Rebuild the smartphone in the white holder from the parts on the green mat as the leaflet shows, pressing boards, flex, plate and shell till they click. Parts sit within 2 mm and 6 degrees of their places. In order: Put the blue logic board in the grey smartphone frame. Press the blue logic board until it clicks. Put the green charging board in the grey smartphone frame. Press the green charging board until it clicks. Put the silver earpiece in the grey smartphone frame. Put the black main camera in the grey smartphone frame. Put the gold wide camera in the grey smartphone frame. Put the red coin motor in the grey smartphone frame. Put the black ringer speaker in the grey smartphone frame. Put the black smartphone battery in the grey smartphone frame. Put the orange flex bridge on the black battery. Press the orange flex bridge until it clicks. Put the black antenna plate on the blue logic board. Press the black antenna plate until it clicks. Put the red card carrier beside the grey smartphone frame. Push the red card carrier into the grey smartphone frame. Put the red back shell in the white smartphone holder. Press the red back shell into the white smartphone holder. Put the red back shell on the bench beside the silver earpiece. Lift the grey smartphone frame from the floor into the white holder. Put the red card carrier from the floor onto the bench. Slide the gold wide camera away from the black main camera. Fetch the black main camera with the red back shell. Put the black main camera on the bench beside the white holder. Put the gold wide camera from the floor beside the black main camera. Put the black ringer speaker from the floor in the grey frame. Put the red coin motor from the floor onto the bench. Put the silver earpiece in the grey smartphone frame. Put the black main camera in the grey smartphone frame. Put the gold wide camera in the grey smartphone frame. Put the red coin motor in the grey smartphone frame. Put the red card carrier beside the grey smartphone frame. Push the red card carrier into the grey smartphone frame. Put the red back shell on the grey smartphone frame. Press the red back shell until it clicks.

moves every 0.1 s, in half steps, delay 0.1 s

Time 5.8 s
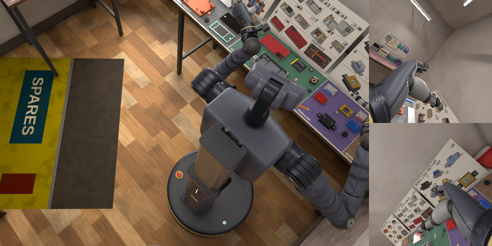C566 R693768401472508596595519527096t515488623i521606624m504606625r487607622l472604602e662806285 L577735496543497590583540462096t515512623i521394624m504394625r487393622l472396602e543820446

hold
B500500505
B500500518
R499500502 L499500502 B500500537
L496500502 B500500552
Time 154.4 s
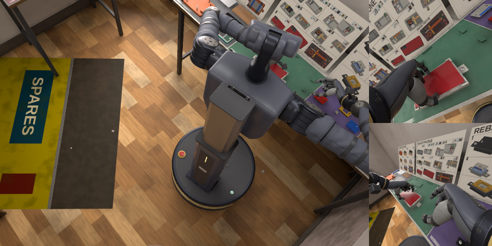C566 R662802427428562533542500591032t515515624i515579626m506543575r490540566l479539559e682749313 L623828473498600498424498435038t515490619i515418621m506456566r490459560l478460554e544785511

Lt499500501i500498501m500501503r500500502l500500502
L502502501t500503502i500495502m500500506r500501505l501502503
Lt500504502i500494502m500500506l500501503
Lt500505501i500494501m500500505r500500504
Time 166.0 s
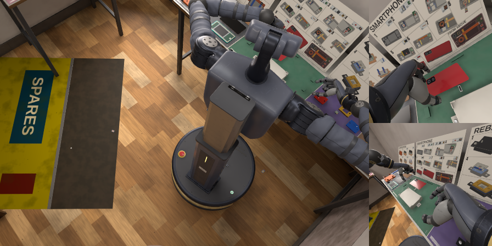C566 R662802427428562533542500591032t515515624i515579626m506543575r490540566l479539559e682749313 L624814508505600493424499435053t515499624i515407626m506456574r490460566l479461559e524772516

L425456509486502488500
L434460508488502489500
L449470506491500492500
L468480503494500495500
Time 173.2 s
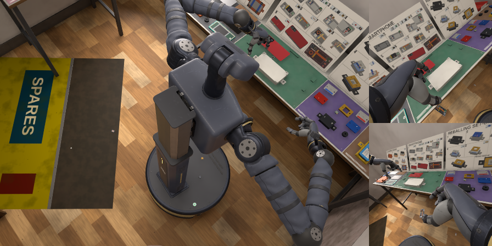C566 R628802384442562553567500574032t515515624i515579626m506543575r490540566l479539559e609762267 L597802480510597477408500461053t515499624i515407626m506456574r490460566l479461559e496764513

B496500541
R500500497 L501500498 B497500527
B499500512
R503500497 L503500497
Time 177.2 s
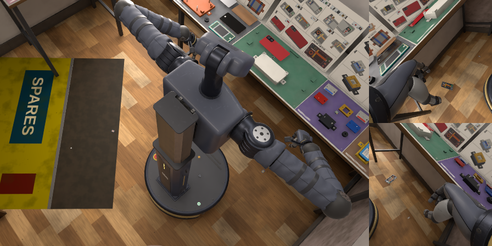C566 R643851379487599506541500591011t515528624i515565625m506544574r490540566l478539559e633757289 L538851499504599486404500472053t515499624i515407626m506456574r490460566l479461559e447758494

R500508500e500508500 L500508500e500508500
R500516500e500516500 L500516500e500516500
R500522500e500522500 L500522500e500522500
R500526500e500528500 L500526500e500528500
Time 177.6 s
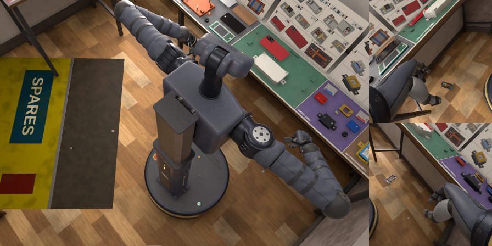C566 R643853379487599506541500591011t515528624i515565625m506544574r490540566l478539559e633758289 L538853499504599486404500472053t515499624i515407626m506456574r490460566l479461559e447760494

R500534500e498534499 L500534500e500534500
R500540500e500540500 L500540500e500540500
R498546499e502542501 L500544500e502544501
R500550500e505544504 L501550498e502548501
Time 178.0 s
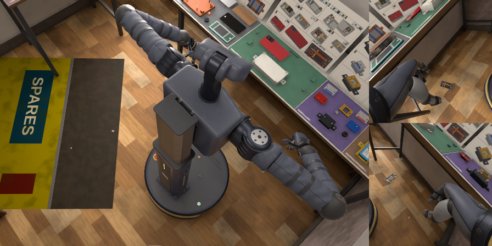C566 R643860379487599506541500591011t515528624i515565625m506544574r490540566l478539559e633766289 L538860499504599486404500472053t515499624i515407626m506456574r490460566l479461559e447767494

R500552500e505546504 L500552500e502550501
R500550500e502548501 L500550500e500548500
R500546500e500548500 L500546500e500546500
R500544500e500546500 L500544500e500546500
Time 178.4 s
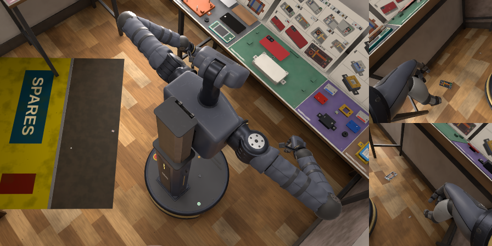C566 R643871379487599506541500591011t515528624i515565625m506544574r490540566l478539559e634775290 L538871499504599486404500472053t515499624i515407626m506456574r490460566l479461559e447778494

R500544500e498546499 L500544500e500544500
R500544500e498544499 L500544500e500544500
R500544500e500544500 L500542500e500544500
R500544500e500544500 L498544499e500544500
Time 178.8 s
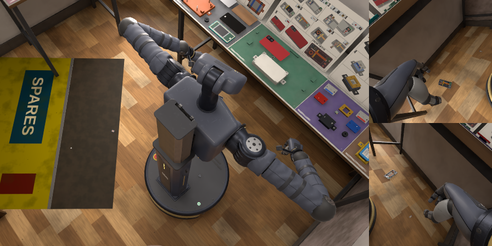C566 R643881379487599506541500591011t515528624i515565625m506544574r490540566l478539559e634785290 L538881499504599486404500472053t515499624i515407626m506456574r490460566l479461559e447787494

R500544500e500544500 L500544500e500544500
R500542500e498544499 L500542500e500544500
R500544500e500544500 L500544500e500544500
R500542500e500544500 L500542500e500544500
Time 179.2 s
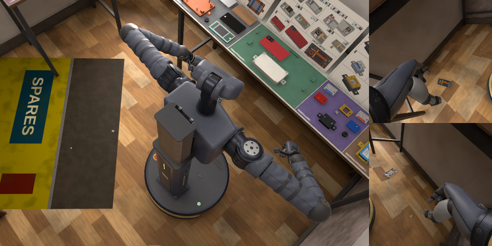C566 R644890379487599506541500591011t515528624i515565625m506544574r490540566l478539559e634795290 L538890499504599486404500472053t515499624i515407626m506456574r490460566l479461559e447797494

R500544500e500544500 L500544500e500544500
R500546500e500546500 L500546500e500546500
R498544499e500546500 L500544500e500546500
R500544500e500546500 L500544500e500546500
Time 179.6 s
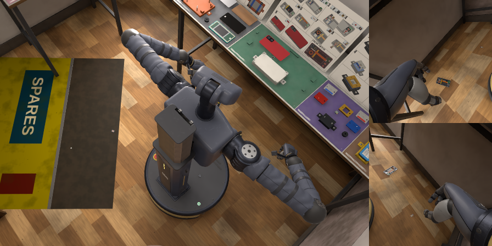C566 R644900379487599506541500591011t515528624i515565625m506544574r490540566l478539559e634805290 L538900499504599486404500472053t515499624i515407626m506456574r490460566l479461559e447807494

R500546500e500546500 L500546500e500546500
R500548500e502546501 L500548500e502546501
R500544500e500544500 L500544500e500544500
R500542500e498544499 L500542500e500544500
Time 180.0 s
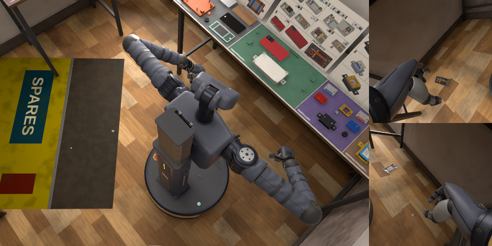C566 R643910379487599506541500591011t515528624i515565625m506544574r490540566l478539559e634814290 L538910499504599486404500472053t515499624i515407626m506456574r490460566l479461559e447816494

R500544500e498546499 L500544500e500544500
R500546500e500544500 L500544500e500546500
R500544500e500544500 L500544500e500546500
R500544500e500546500 L498548499e500546500
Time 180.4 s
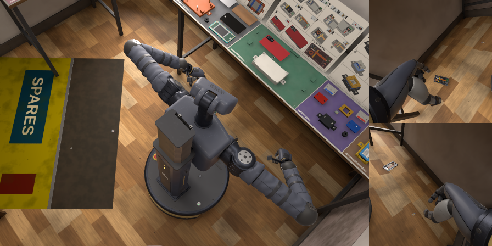C566 R643920379487599506541500591011t515528624i515565625m506544574r490540566l478539559e634824290 L538919499504599486404500472053t515499624i515407626m506456574r490460566l479461559e447826494

R500546500e498546499 L500546500e500546500
R500546500e500546500 L500544500e500546500
R500544500e500544500 L500544500e500544500
R500542500e500544500 L500544500e500544500
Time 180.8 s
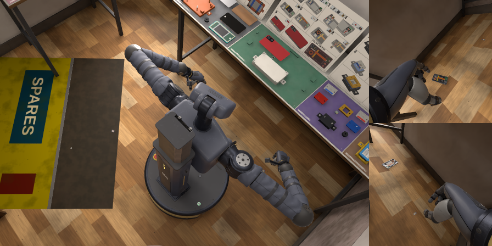C566 R643929379487599506541500591011t515528624i515565625m506544574r490540566l478539559e634834290 L538929499504599486404500472053t515499624i515407626m506456574r490460566l479461559e447836494

R498544499e500544500 L500544500e500544500
R500544500e500544500 L500544500e500544500
R500544500e500544500 L500542500e500544500
R500544500e498546499 L500542500e500544500
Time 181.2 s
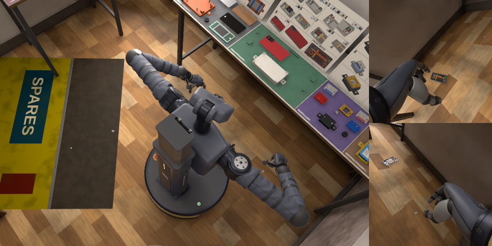C566 R643939379487599506541500591011t515528624i515565625m506544574r490540566l478539559e634843290 L538939499504599486404500472053t515499624i515407626m506456574r490460566l479461559e447845494

R500540500e497546497 L500540500e498542499
R500534500e495542496 L500536500e498540499
R500528500e495534496 L500530500e498532499
R500522500e498526499 L500522500e498524499
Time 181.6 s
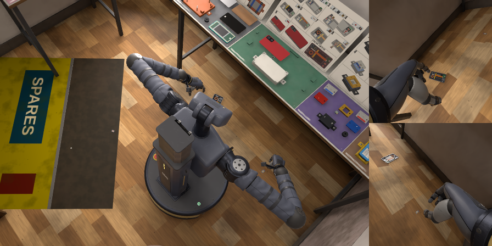C566 R643947379487599506541500591011t515528624i515565625m506544574r490540566l478539559e633853289 L538947499504599486404500472053t515499624i515407626m506456574r490460566l479461559e447855494

R500516500e500516500 L500516500e500516500
R500508500e502508501 L500510500e500510500
Re502502501
hold
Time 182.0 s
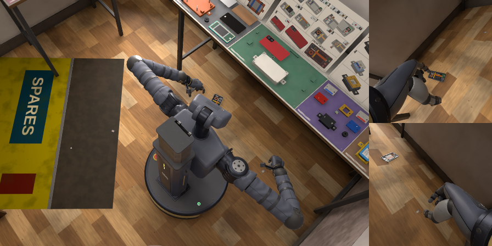C566 R643951379487599506541500591011t515528624i515565625m506544574r490540566l478539559e633857289 L538951499504599486404500472053t515499624i515407626m506456574r490460566l479461559e447858494

R500502500
hold
hold
hold
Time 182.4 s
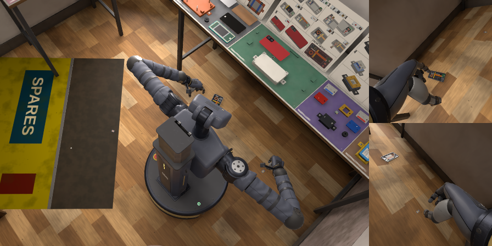C566 R643951379487599506541500591011t515528624i515565625m506544574r490540566l478539559e633857289 L538951499504599486404500472053t515499624i515407626m506456574r490460566l479461559e447858494

R500506500 L500506500
R500516500e500516500 L500516500e500514500
R501526498e498530499 L500526500e500526500
R500538497e498538499 L500536500e500536500
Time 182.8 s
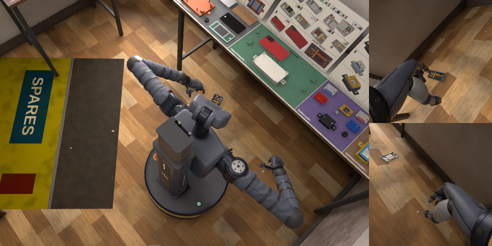C566 R643952379487599506541500591011t515528624i515565625m506544574r490540566l478539559e633858289 L538953499504599486404500472053t515499624i515407626m506456574r490460566l479461559e447860494

R500544500e503540503 L500544500e502542501
R500550500e505544507 L500550500e502546501
R500548500e503544503 L500548500e502546501
R500546500e502546501 L498548499e500546500
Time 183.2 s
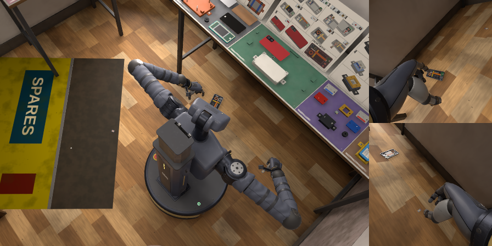C566 R644962379487599506541500591011t515528624i515565625m506544574r490540566l478539559e634866290 L538962499504599486404500472053t515499624i515407626m506456574r490460566l479461559e447869494

R500544500e500546500 L500544500e500544500
R500544500e500546500 L500542500e500544500
R500544500e498546499 L502540501e500544500
R500546500e500546500 L500548500e500546500
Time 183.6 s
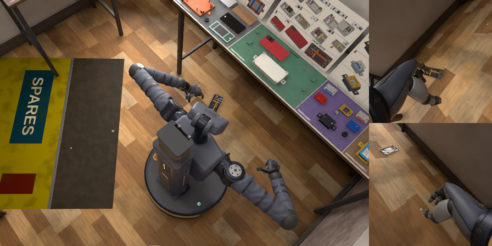C566 R644972379487599506541500591011t515528624i515565625m506544574r490540566l478539559e634876290 L538971499504599486404500472053t515499624i515407626m506456574r490460566l479461559e447878494

R500544500e500544500 L500544500e500544500
R500542500e500542500 L498542499e500542500
R500542500e500542500 L500542500e500542500
R500542500e500542500 L500544500e500544500
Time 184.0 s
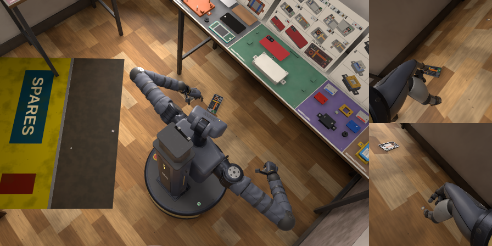C566 R644981379487599506541500591011t515528624i515565625m506544574r490540566l478539559e634886290 L538981499504599486404500472053t515499624i515407626m506456574r490460566l479461559e447888494

R500542500e500544500 L500542500e500544500
R500546500e500546500 L500544500e500546500
R500546500e500546500 L500544500e500546500
R500544500e500546500 L500546500e500546500
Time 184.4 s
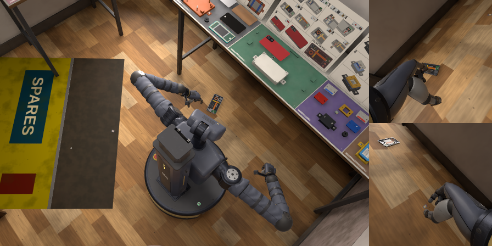C566 R644991379487599506541500591011t515528624i515565625m506544574r490540566l478539559e634895290 L538990499504599486404500472053t515499624i515407626m506456574r490460566l479461559e447897494

R500544500e498546499 L500544500e500546500
R500542500e498546499 L500542500e500544500
R500534500e495542496 L500534500e498538499
R500524500e495532496 L500524500e498528499
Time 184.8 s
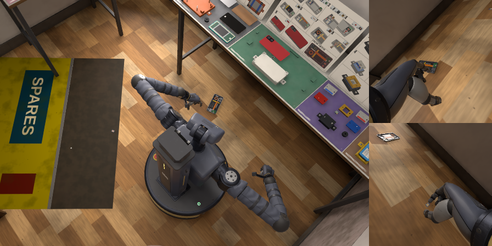C566 R644999379487599506541500591011t515528624i515565625m506544574r490540566l478539559e634905290 L538999499504599486404500472053t515499624i515407626m506456574r490460566l479461559e447907494

R500514500e498518499 L500514500e498516499
R500504500
hold
hold
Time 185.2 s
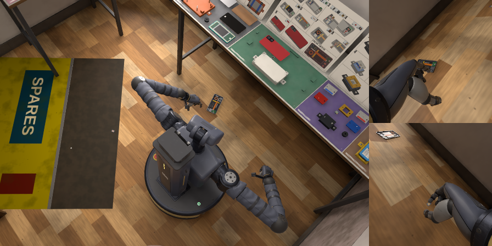C566 R644999379487599506541500591011t515528624i515565625m506544574r490540566l478539559e633909289 L538999499504599486404500472053t515499624i515407626m506456574r490460566l479461559e447911494

hold
hold
Lt500502500i501498500m500500506r500501502
Lt500506500i503493500m499495524r499502515l501503507
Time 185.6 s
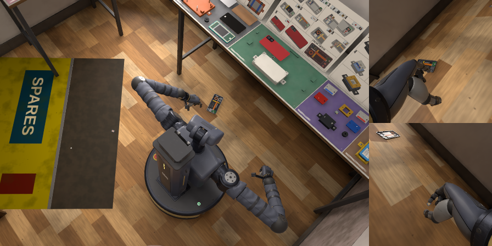C566 R643999379487599506541500591011t515528624i515565625m506544574r490540566l478539559e633909289 L538999499504599486404500472053t515499624i515407626m506456574r490460566l479461559e447911494

Lt500510499i505491499m498470544r497485543l500498529
Lt500510499i505491499m497447542r496452552l496473546
Li503494499m499446524r498438537l493440536
Lr500449512l493443514
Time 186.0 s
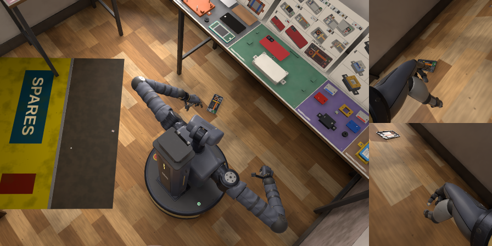C566 R643999379487599506541500591011t515528624i515565625m506544574r490540566l478539559e633909289 L538999499504599486404500472081t515509624i520397625m503429619r488445610l479458591e447911494

Lm501485500r501479500l497466497
Lr500491498l500488495
Lr500496499l500493496
R500500500498498499500t500501500 Lt500496501i500503501m500502500r500501499l500499500
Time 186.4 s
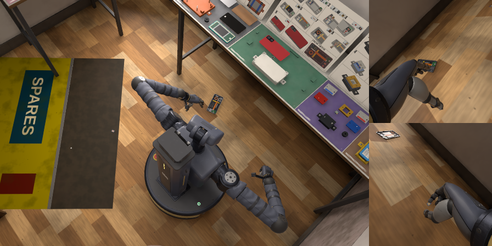C566 R643999379487599506541500591011t515528624i515565625m506544574r490540566l478539559e633909289 L538999499504599486404500472096t515512623i521395624m504394625r488397622l472400605e447911494

R505508504498490499500 L510506506503506500500i500504501m500505500r500504500
R511518509501478498500 L524512516503514500500
R516526512501472498500 L534516519503518500500t500494501m500499500
R518528513500470497500e526508537 L535518520503518500500t500499500m500501500
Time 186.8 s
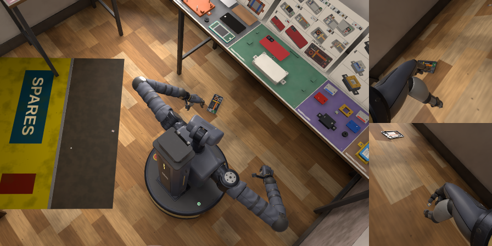C566 R644999380487599505533500594011t515529624i515565625m506544574r490540566l478539559e635910291 L540999501503599487403500476093t515508624i521402626m504398625r488398622l472399604e449914495

R519528514498468496500e522516533 L534518519503516500500
R518528513500466497500e517522529 L535518520504518498500
R521532516501462496500e515534529 L543520524506522500500
R525538520501456496500e513546533 L550526528506524500500
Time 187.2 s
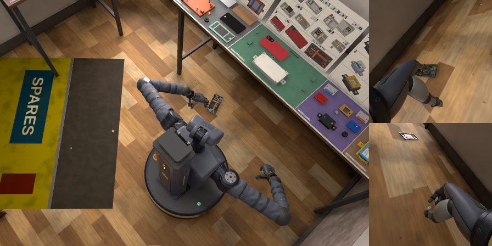C566 R648999382488599501510500599011t515529624i515565625m506544574r490540566l478539559e640912299 L548999505502599489401501489090t515507624i521403627m504399625r487398622l472399604e455921497

R527544521501450496500 L557528532506528500500
R529548525502444494500 L562532536507532498500
R532550528502440494500 L569534540507536498500
R531550525500442494500 L571536541508536499500
